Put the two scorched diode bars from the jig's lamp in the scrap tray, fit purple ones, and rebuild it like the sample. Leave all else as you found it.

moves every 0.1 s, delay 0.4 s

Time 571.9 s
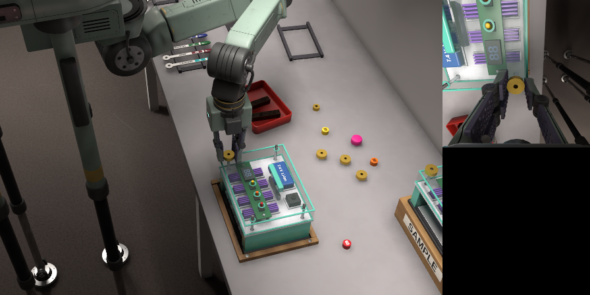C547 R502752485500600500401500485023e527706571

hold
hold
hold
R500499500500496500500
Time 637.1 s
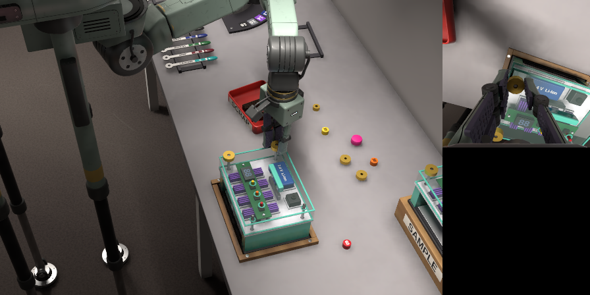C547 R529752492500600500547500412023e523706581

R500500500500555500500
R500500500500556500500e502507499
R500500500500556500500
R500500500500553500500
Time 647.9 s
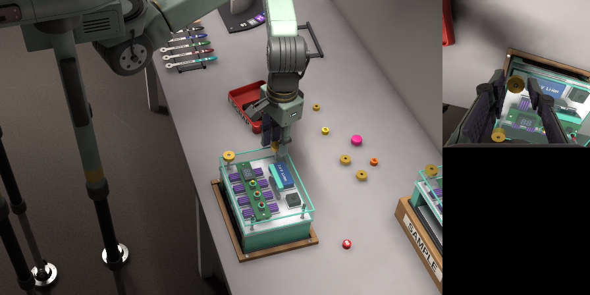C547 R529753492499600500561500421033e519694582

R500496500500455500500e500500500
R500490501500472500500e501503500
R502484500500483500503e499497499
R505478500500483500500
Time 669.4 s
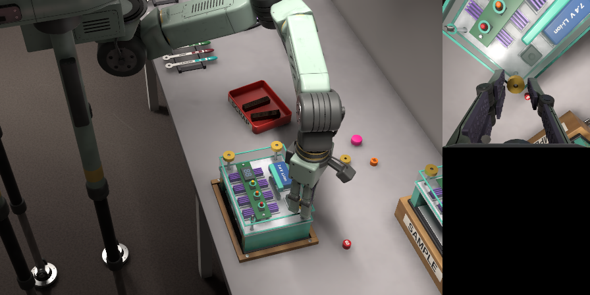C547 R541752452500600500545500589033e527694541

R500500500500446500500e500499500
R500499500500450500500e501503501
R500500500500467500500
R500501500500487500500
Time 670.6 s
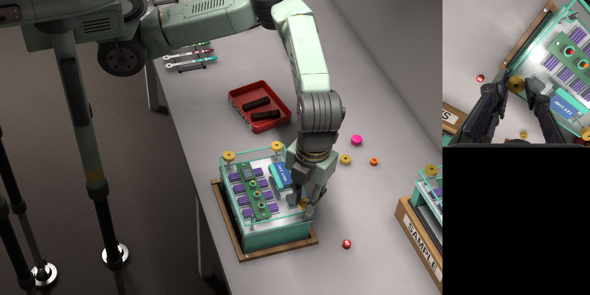C547 R541752452500600500420500560025e528694541

hold
R500500500500504500500
R500500500500522500500
R500500500500542500500
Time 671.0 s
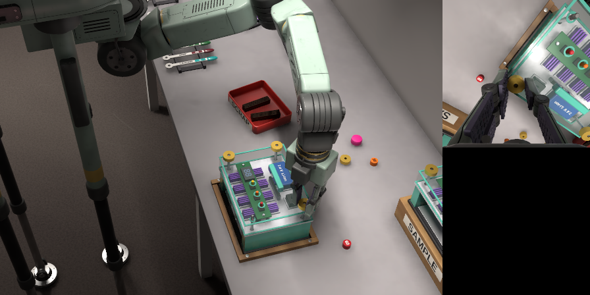C547 R541752452500600500420500560024e528694541

R500500500500552500500
R500500500500554500500
R500500500500554500500e504513499
R500500500500554500500
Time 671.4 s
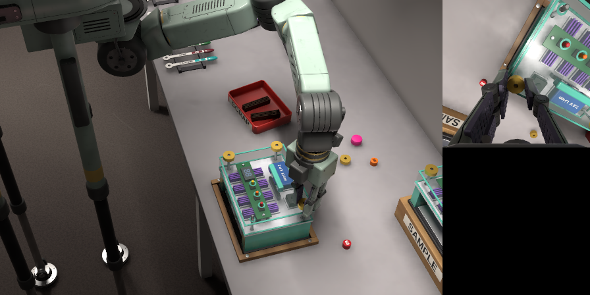C547 R541752452500600500435500576023e528695541

R500500500500555500500
R501500500500555500500
R501500500500555500500
R501500500500555500500
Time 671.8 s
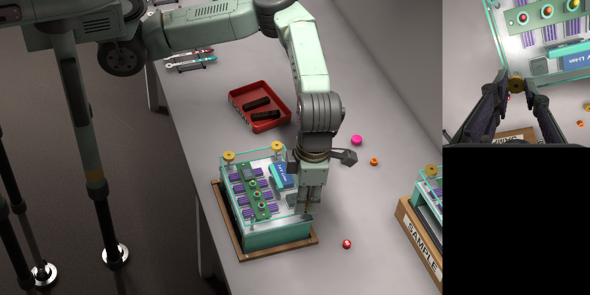C547 R541752452500600500509500600023e529700541

R500500500500554500500
R500500500500555500500
R500500500500554500500e502510498
R501500500500555500500
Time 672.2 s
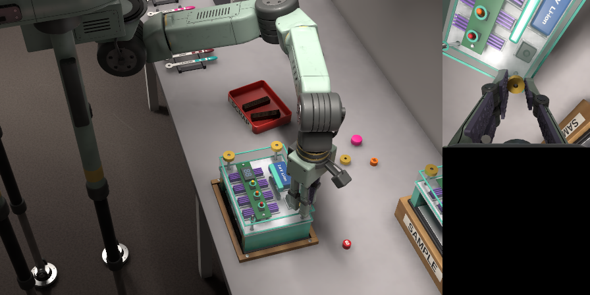C547 R541752452500600500578500562023e531704541

R501500500500554500500e499495501
R501500500500553500500
R501500500500555500500
R501500500500554500500
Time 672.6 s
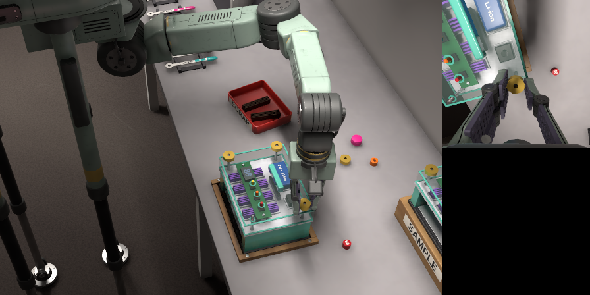C547 R541752451500600499599500486023e531707540

R501500500500554499500
R500500500500555499500e499494500
R501500500500554499500e498490502
R501500500500554500500
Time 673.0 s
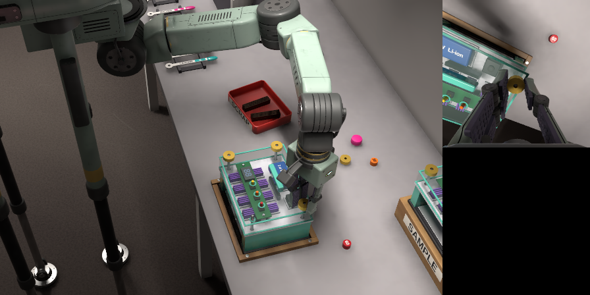C547 R541752451499600500559500419023e531708540

R501500500500555500500
R501500500500554500500
R501500500500554499500
R501500500500550500500
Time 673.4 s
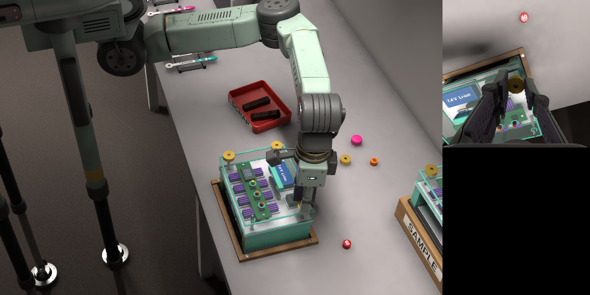C547 R540752451500600500483500402023e531707540

R501500500500532500500
hold
R501500500499502500500
hold
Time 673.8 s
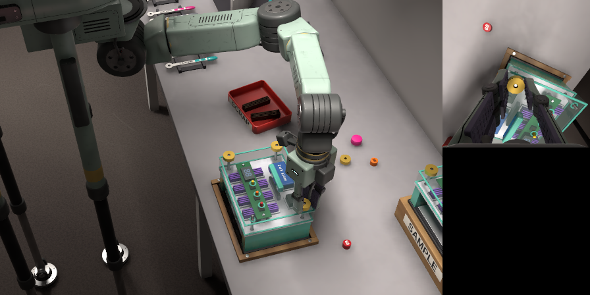C547 R540752451500600500417500444023e532709539

R501500500500500500510
hold
hold
hold
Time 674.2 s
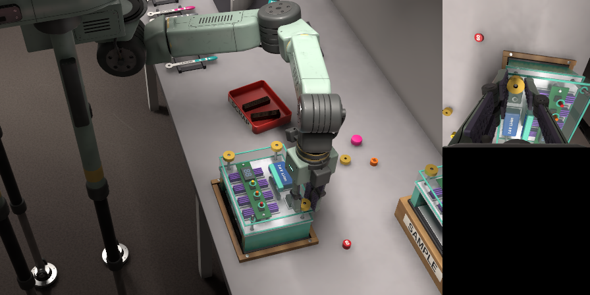C547 R540752452500600500408500461023e532710539

R499500500499496500500
R500500500500477500500
R500500500500457500500
R500500499500448500500
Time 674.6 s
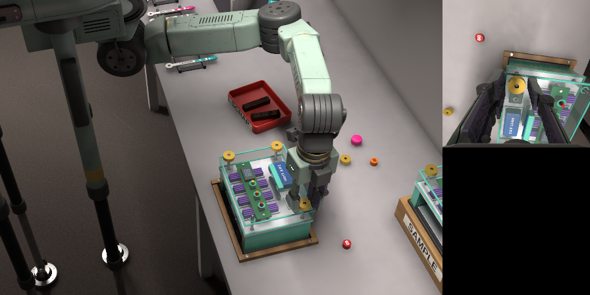C547 R541752452500600501408500461033e532710539

R500500500500446500500
R501500500500446500500
R500500500500445500500
R500500500500445500500
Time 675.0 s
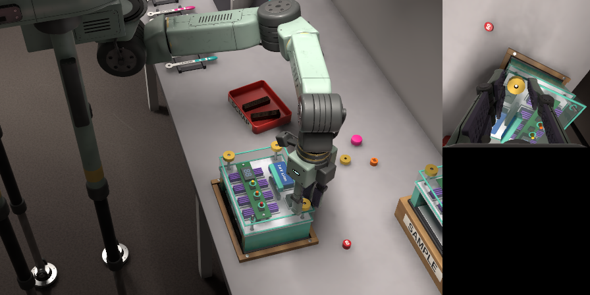C547 R541752451500600500433500426033e531709540

R500499500500447500500
R501499500500446500500e499495501
R500500500500446500500
R500501500500445500500
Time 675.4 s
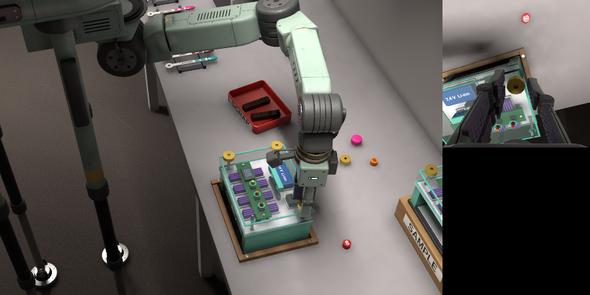C547 R541752451500600500506500400033e531705540

R500500501500445500500
R500499501500447500500
R500500500500446500500
R500500500500446500500
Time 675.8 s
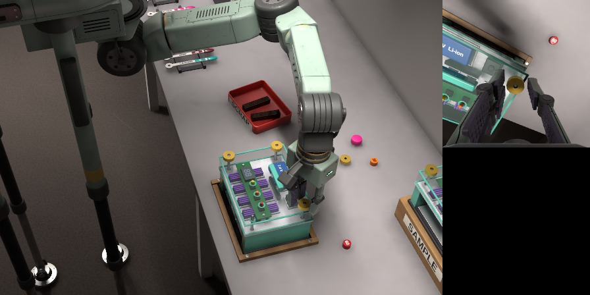C547 R541752451500600500576500436033e530702540

R500500500500445500500
R500500500500446500500
R499500500500446500500e498495500
R500500500500445500500e500501501
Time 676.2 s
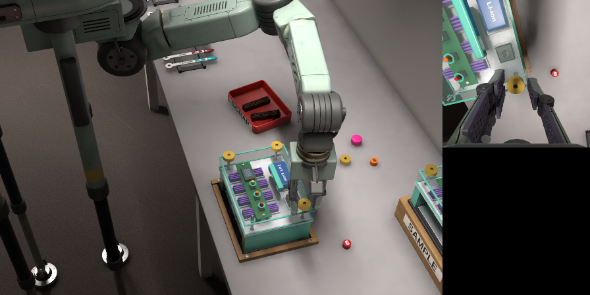C547 R541752452500600500599500510033e529698541

R500500501500446500500
R500500500500445500500e501503501
R499499500500447500500e502505500
R500500500500445500500
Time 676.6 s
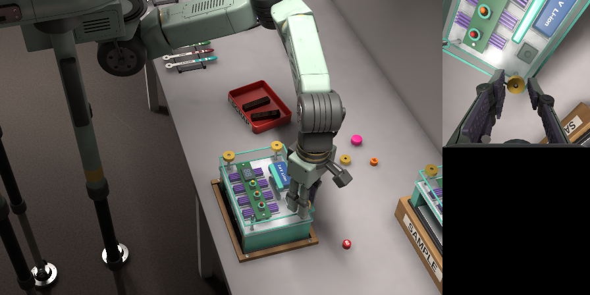C547 R541752452500600500562500578033e528694541

R500500500500445500500e500500500
R499500500500446500500e501503500
R500500500500450500500
R500500500500467500500
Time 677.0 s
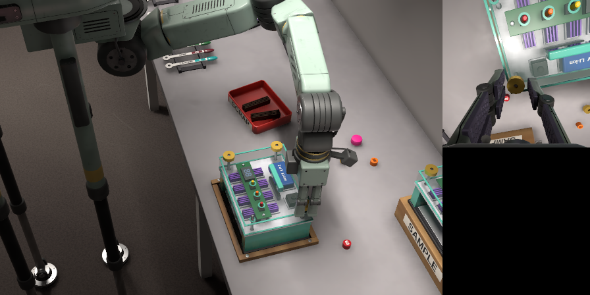C547 R541752452500600500486500599033e528695541

R499500500500488500500
R500500500
R501500500500500500484
R500500500
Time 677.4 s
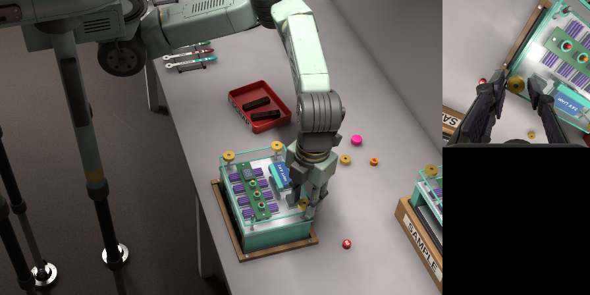C547 R541752452500600500423500563033e527694541

hold
hold
hold
hold
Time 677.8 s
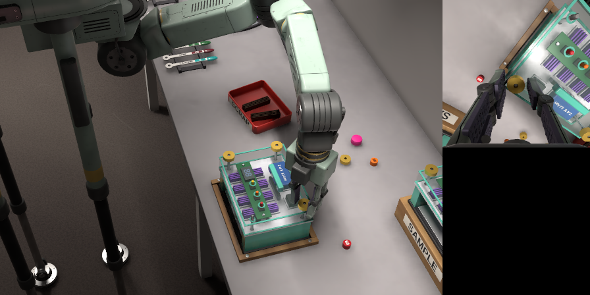C547 R541752452500600500420500560030e527693541

hold
R500500500500500500490
R500500500500504500500
R500500500500523500500
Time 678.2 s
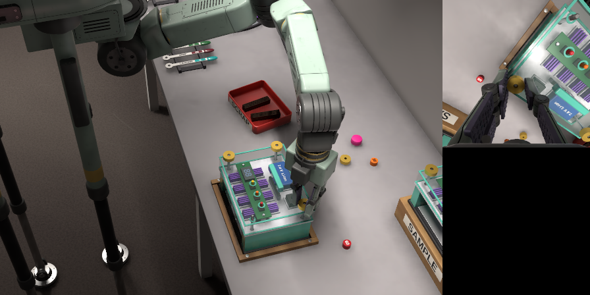C547 R540752452500600500420500560023e527693541

R500500500500544500500
R500500500500554500500
R500500500500556500500
R500500500500557500500
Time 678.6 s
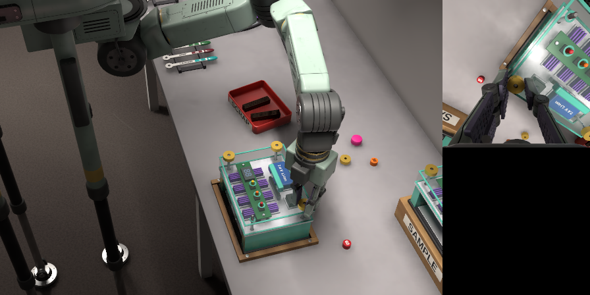C547 R540752452500600500424500564023e527693541

R500500500500556500500
R500500500500556500500e504514498
R500500500500556500500
R500500500500557500500
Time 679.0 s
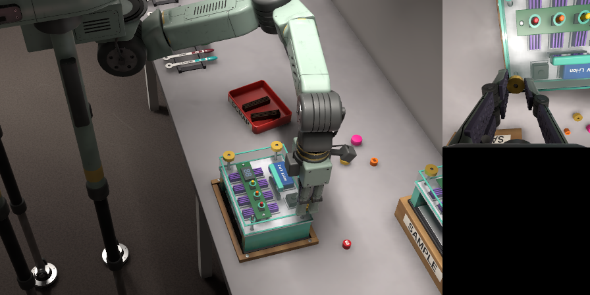C547 R541752452500600500492500600023e529697541

R500500500500556500500
R500500500500557500500
R500500500500557500500
R500500500500555500500
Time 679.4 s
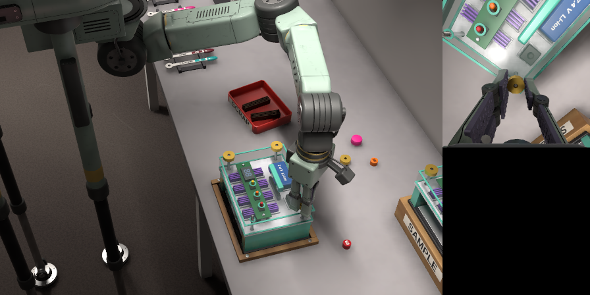C547 R541752452500600500568500574023e530703541

R500500500500556500500
R500500500500555500500
R500500500500555500500e499496501
R500500500500557500500
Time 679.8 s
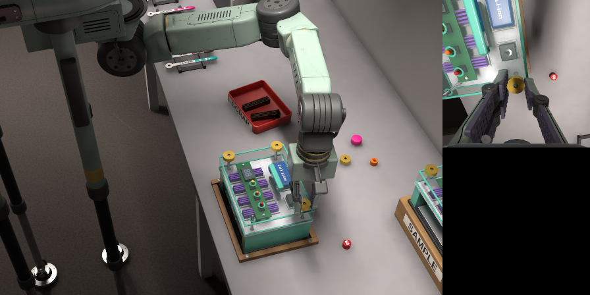C547 R541752451500600500600500509023e531706540

R500500500500556500500
R500500500500556500500
R500500500500556500500e501503499
R500500500500555500500e499493501
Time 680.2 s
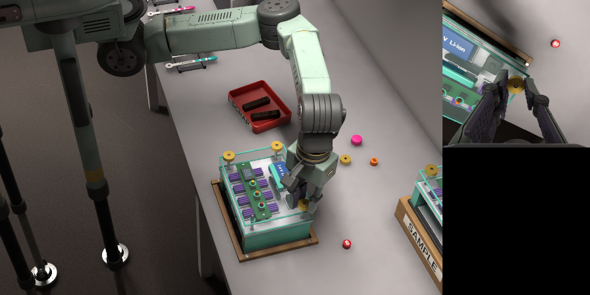C547 R541752451500600500567500426023e531707540

R500500500500556500500
R500500500500556500500
R500500500500556500500
R500500500500555500500
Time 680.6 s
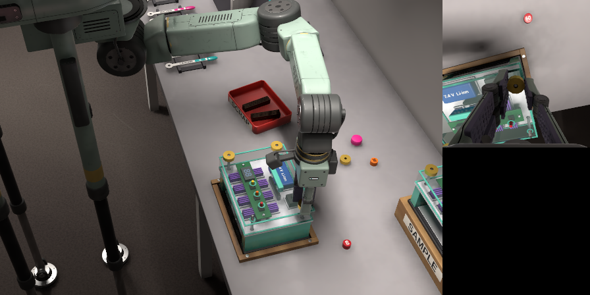C547 R540752451500600500490500400023e531709539

R500500500500553500500
R500500500500534500500
R500500500500513500500
hold
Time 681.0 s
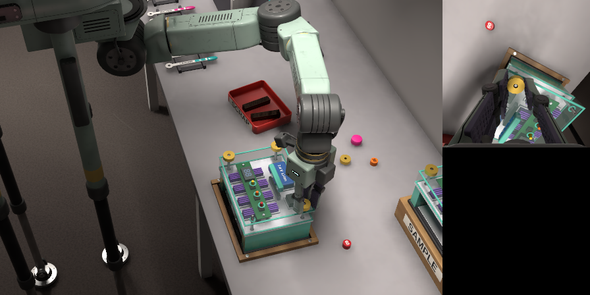C547 R540753451500600500421500439023e532709540

hold
R500500500500500500510
hold
hold
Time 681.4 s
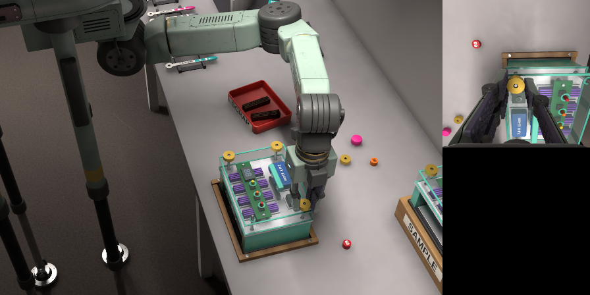C547 R540753452500600500403500476023e532710539

hold
R500500500500496500500
R500500500500477500500
R500500500500456500500
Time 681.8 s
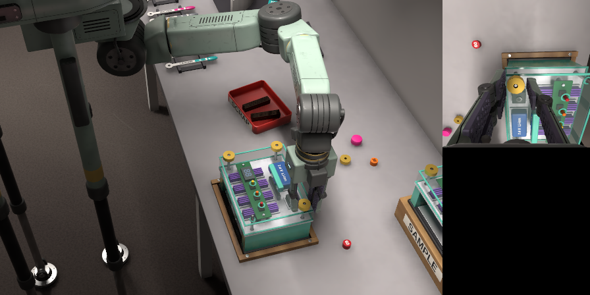C547 R540753452500600500403500476033e532710539

R500500500500446500500
R501500500500446500500
R501500500500444500500
R500500499500444500500
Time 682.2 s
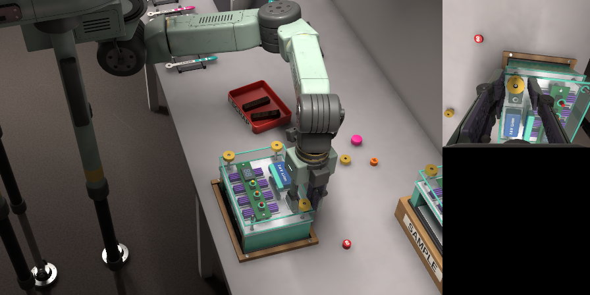C547 R540753452500600500411500454033e532710539

R500500500499444500500
R500500500499444500500
R501500500500444500500
R500500500500445500500
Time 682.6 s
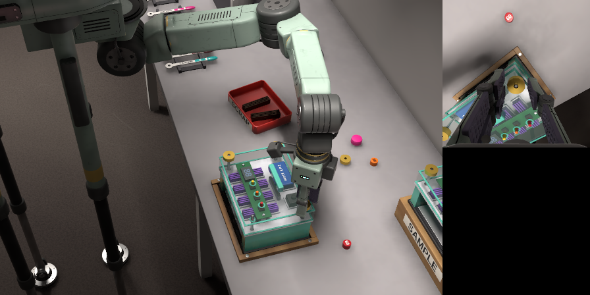C547 R541753451500600500472500404033e531706540

R500500500500444500500
R500499501500444500500
R500499500500445500500
R500500500500444500500
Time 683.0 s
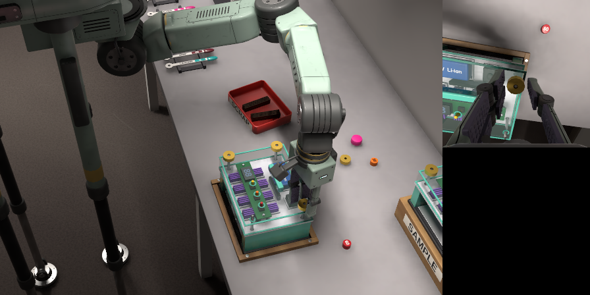C547 R541753451500600500552500414033e530703540

R500500500500445500500
R500500501500444500500
R500500501500445500500
R500500500500445500500e500501501
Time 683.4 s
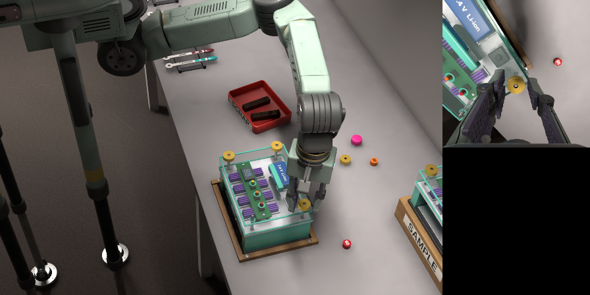C547 R541752451500600500598500480033e529698541

R500500500500445500500
R500500500500445500500e501503501
R499499500500445499500e501503501
R499500500500445500500
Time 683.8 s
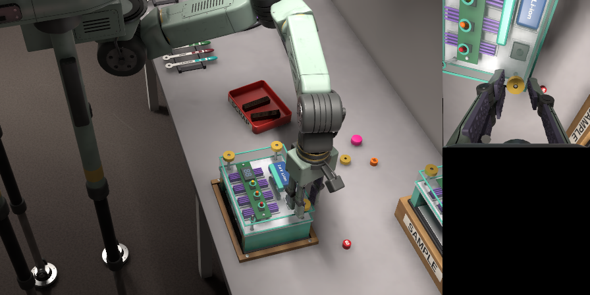C547 R541752452500600500581500558033e527693541

R500501500500444500500e500500500
R500500500500445500500e501503500
R500500500500444500500
R500500500500444500500e500499500
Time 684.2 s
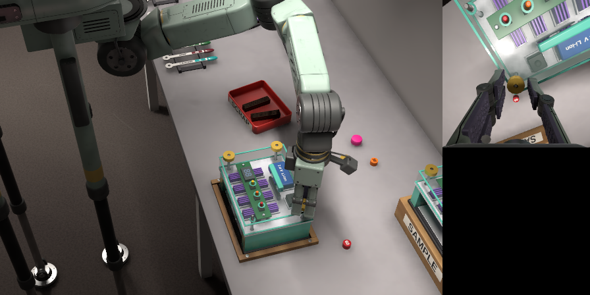C547 R540752452500600500512500599033e528695541

R499499500500444500500e501503500
R500500500500448500500
R500500500500468500500
R500500500500488500500
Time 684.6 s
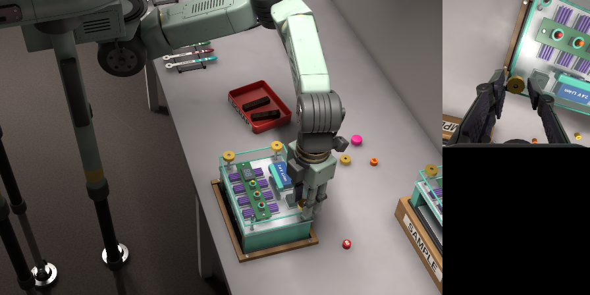C547 R541753452500600500437500577033e527694541

R500500500500498500500
R500500500500500500484
hold
hold
